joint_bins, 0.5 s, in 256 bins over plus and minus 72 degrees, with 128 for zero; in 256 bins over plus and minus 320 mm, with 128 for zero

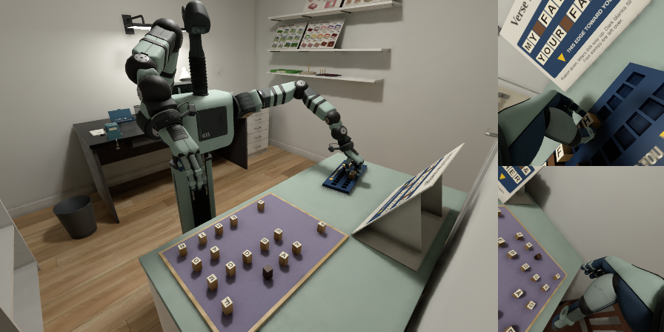R joints 165 -13 -38 115 -39 -18 -2, 483 -291 303, 0 0 -100, 100 0 0, 81, tips 13 -10 103, 18 89 104, 3 90 105, -11 90 102. L joints 127 66 24 88 27 4 -59, 530 487 42, 0 0 -100, -98 -18 0, 13, tips 12 -22 104, 13 -57 105, 6 -37 53, -9 -36 47. Torso joints 693. Base. Camera 924 -498 561, -67 59 -45, 66 75 -1

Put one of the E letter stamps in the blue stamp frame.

128 128 128 128 128 128 128 255 128 128 128 128 128 128 128 128 128 128 128 128 138 122 135 147 145 138 144 62 128 129 128 128 127 128 128 128 131 128 129 131 128 128 128 128
